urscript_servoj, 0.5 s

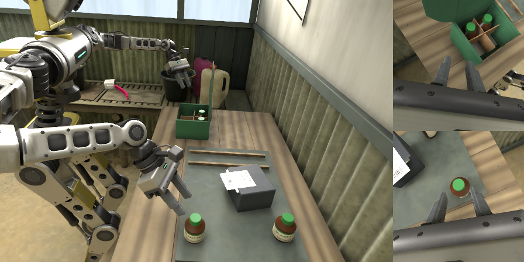R joints 78 90 -92 123 -131 59 65, 429 -419 125, 56 -19 -81, -32 -95 0, 44. L joints 35 74 -36 108 -82 56 -30, 469 284 153, 42 -53 -74, -78 -62 0, 29. Torso joints 406. Base. Camera 403 -837 581, 10 85 -52, 100 -8 5
servoj([1.3600, 1.5741, -1.6076, 2.1492, -2.2887, 1.0262, 1.1400]) # right
rq_move(152) # right
servoj([0.6102, 1.2936, -0.6329, 1.8812, -1.4388, 0.9747, -0.5267]) # left
rq_move(187) # left
set_torso([0.406])
set_base([0.000, 0.000, 0.0000])

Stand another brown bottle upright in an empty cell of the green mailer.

servoj([1.2975, 1.4826, -1.6418, 2.0148, -2.3508, 0.9359, 1.1717]) # right
rq_move(159) # right
set_base([0.000, 0.000, 0.0003])
